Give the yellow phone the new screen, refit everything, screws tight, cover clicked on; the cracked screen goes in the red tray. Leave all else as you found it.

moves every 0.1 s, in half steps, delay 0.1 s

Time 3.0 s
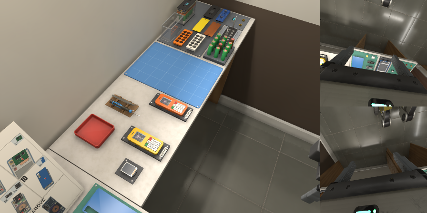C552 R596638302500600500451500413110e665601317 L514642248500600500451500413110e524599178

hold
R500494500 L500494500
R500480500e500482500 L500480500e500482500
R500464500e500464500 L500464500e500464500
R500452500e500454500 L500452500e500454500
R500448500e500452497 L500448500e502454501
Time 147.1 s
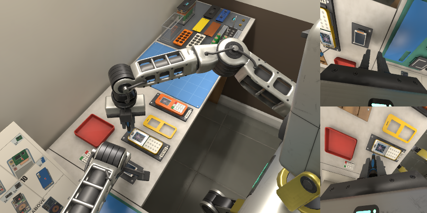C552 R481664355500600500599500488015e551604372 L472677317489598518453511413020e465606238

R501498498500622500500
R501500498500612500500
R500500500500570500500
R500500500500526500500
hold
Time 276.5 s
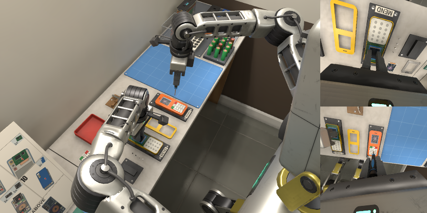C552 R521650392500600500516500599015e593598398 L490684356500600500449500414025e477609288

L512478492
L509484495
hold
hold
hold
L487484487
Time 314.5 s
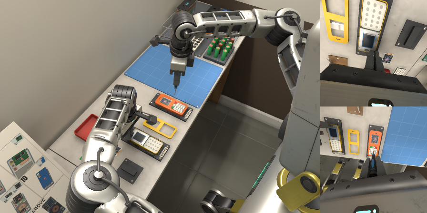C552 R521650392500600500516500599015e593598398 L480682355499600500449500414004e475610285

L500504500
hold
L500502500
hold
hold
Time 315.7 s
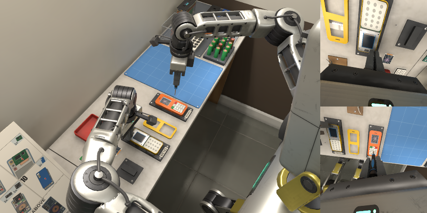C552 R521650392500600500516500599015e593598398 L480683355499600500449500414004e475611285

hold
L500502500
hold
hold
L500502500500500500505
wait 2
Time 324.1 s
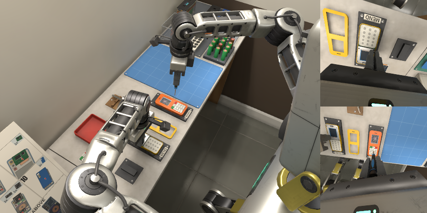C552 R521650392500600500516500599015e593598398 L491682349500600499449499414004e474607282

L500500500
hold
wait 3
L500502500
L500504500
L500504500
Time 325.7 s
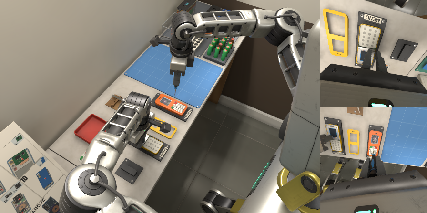C552 R521650392500600500516500599015e593598398 L491683349500600500449500414012e474607282

hold
hold
L500500500500500500497
hold
hold
L500498500500500500504
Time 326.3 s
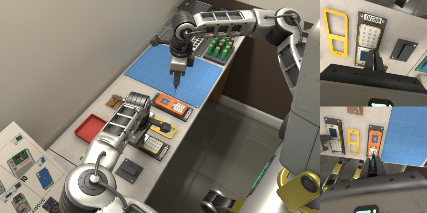C552 R521650392500600500516500599015e593598398 L491683349500600500449500414005e474607282

L500492500
L500490500
hold
hold
hold
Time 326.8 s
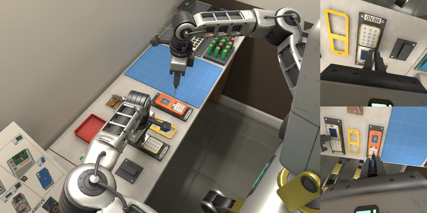C552 R521650392500600500516500599015e593598398 L491682349500600500449500414008e474606282

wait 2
R478506470500496500500 L497476495502500501500
R456514439500490500500e453492483 L491454485503500502512
R443518418500484500500 L476458460506498502500
R439516413500482500500 L463478434509496505500e474474418
R436518410500480500500 L454492420512496507500
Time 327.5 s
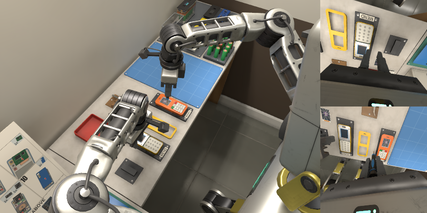C552 R510654377500600500506500600015e581597393 L486674341497600505450503413020e470601271

R438520412500480500500 L452498416512498507500
R446524421499480502500 L452500416513498506500
R456528437499480502500 L454502420512498507500
R472534462500484503500 L463512434511498506500e496508415
R488538483502488501500 L474520456507498503500e499510443
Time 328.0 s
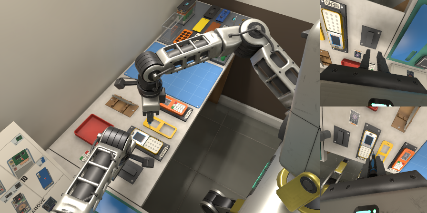C552 R497661358500600500488500599015e565600384 L474675320491598517452510413020e466602243

R498526496500494500500 L488516477e500508472
L496506492e499506492
hold
hold
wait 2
R499498502
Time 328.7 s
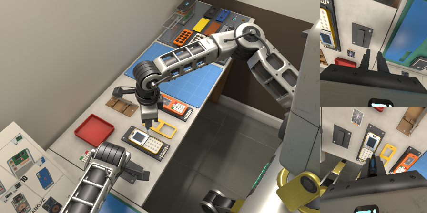C552 R497664358500600500486500599015e564602384 L473677317490598518452511413020e465604239

hold
hold
hold
R500496500 L503494525496500499500
R502488501 L506488551493502497500
R502460504500504500500 L510490574491502495500
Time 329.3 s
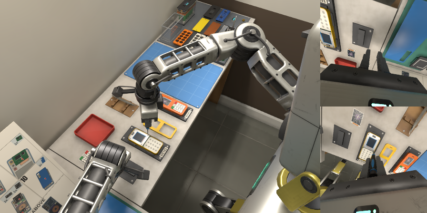C552 R497663358500600500486500599015e564601384 L473676321491598516452510413020e465602245

R505436507500508500500 L514498585489502494500
R523440532500514500500 L516500592488502493500
R545462562500518500500 L515500594488504493500e525506610
R559482583500520500500 L513500595489504494500
R562494586498522499500e574496539 L513502590489502494500
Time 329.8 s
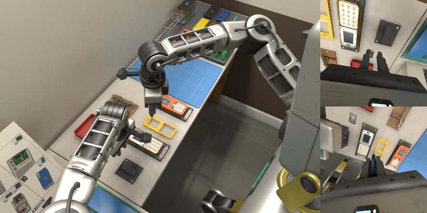C552 R504651367499600500497500600015e575596390 L476675344497600505450503413020e470604274

R562498586498522499500 L509518566493502497500
R561496584500520500500 L506530541496502499500
R557496579501516498500 L501524518
R549498567501512498500
R528500538
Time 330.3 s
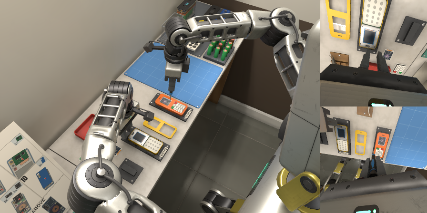C552 R519650389500600500515500599015e593597397 L478680357500600500449500414020e475610286

R510500513
hold
hold
hold
L504504498500502500500
L505508497500506500489
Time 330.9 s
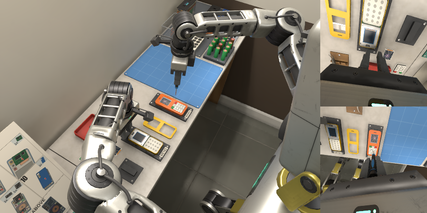C552 R522650393500600500516500599015e594598398 L478680357500600500449500414020e475609286

L504516498
L501520498
hold
L500504500
hold
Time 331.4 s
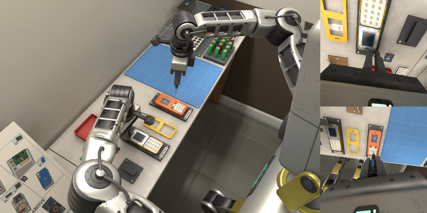C552 R522650393500600500516500599015e594598398 L479683356500600500447500415009e475611286

hold
hold
L500502500
L500504500
L500504500
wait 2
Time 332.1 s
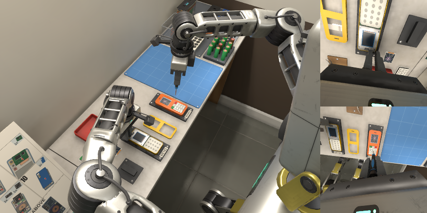C552 R522650393500600500516500599015e594598398 L479684356500600500447500415009e475612286

hold
hold
L500500500500500500503
L500500500500500500503
L500500500500500500496
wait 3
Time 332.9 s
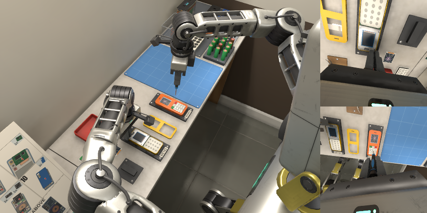C552 R522650393500600500516500599015e594598398 L479684356500600500447500415004e475612286

L500500500500500500497
hold
L500500500500500500503
hold
hold
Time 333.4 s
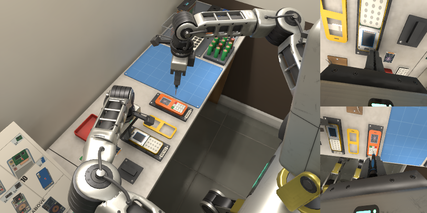C552 R522650393500600500516500599015e594598398 L479684356500600500447500415003e475612286

hold
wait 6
L500486500
L500474500500504500500
L500478497500516500500
L501492496500528500500e498494496
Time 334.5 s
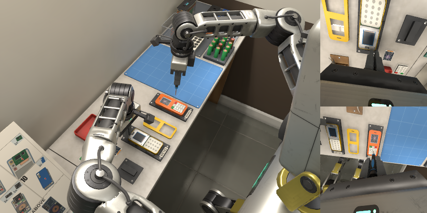C552 R522650393500600500516500599015e594598398 L479680356500600500442500418004e475610286

L501498496500534500500e498496496
L501500496500536500500
L499500494500538500500
L499500494500538500500
L501500496500538500500
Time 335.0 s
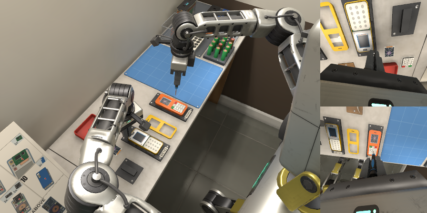C552 R522650393500600500516500599015e594598398 L479680355500600501419500442004e474610284

L501502496498536499500
L501500496498536499500e500498497
L500500497500536500500
L500498497500538500500
L499500494500538500500
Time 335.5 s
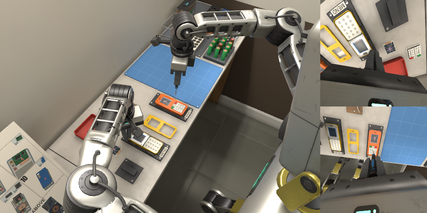C552 R522650393500600500516500599015e594598398 L479680354500600500404500473004e473611283

L499500494500536500500
L501500496500536500500
L501500496500538500500
L501500496500538500500e498498496
L501500496500536500500
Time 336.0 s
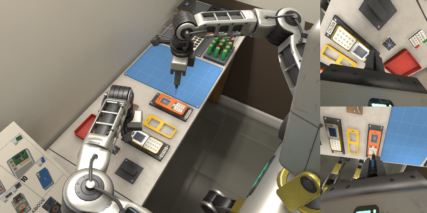C552 R522650393500600500516500599015e594598398 L479680352500600500400500508004e472612282

L501500496500536500500
L499502494500538500500
L499500494500538500500
L501500496500536500500
L501500496500536500500
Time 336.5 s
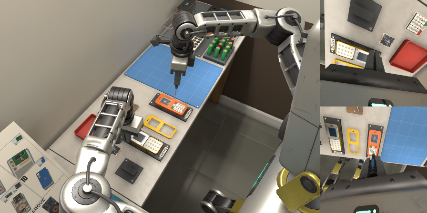C552 R522650393500600500516500599015e594598398 L479680351500600500410500544004e471613280

L501500496500538500500e498498496
L501500496500538500500
L501500496500536500500
L499500494498534499500
L500500497500522500500
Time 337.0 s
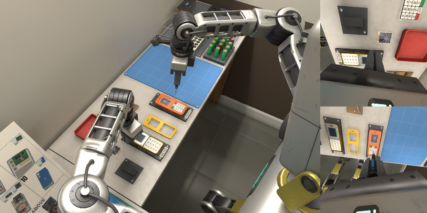C552 R522650393500600500516500599015e594598398 L479680350501600500428501569004e471613279

hold
hold
hold
L500500497498514499500
L501500496498530499500
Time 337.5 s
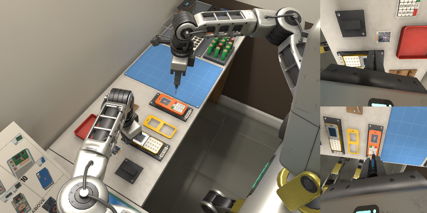C552 R522650393500600500516500599015e594598398 L480680350501600500433501574004e470614279

L501500496500538500500e498500496
L501500496500538500500
L499500494500538500500
L499500494500538500500
L501500496500536500500
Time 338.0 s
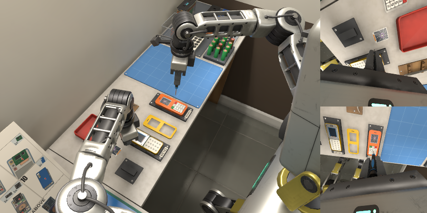C552 R522650393500600500516500599015e594597398 L480680348500600499463501593004e470614278

L501500496500536500500e500494497
L501500496500538500500
L499500494500538500500
L499500494500536500500
L501500496500536500500
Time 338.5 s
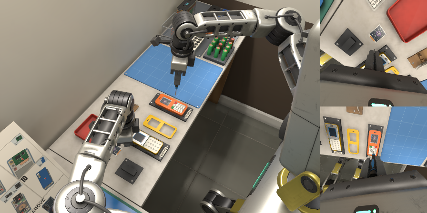C552 R522650393500600500516500599015e594598398 L480680347500600499497501600004e469614277

L501500496500538500500
L501500496500538500500
L501500496500536500500
L499500494500536500500
L498500496498536499500
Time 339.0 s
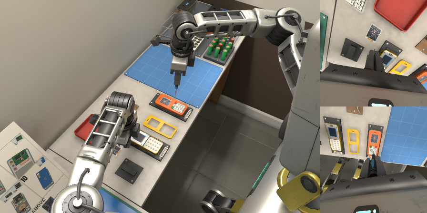C552 R522650393500600500516500599015e594598398 L480680346500600499534501594004e469615276

L500502497498536499500e500498497
L501514498500528500500
L501526498500516500500
L500536497500506500500
L500536500
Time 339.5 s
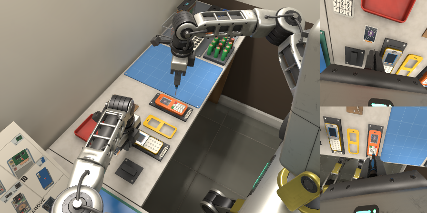C552 R522650393500600500516500599015e594597398 L480685345500600498550501587004e468618276

L500526500
L500514500
hold
hold
L500500500
